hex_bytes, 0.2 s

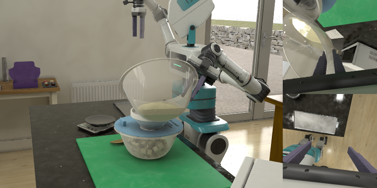R -18 155 2102, 0 100 0, -32 0 95, 128. L 167 291 1164, -43 50 -75, 86 48 -17, 19. Base. Camera 590, 0 24 97, 100 -1 0

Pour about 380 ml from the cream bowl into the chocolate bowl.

8008008008008008000007FC7FE8008077E2815FFF800800800
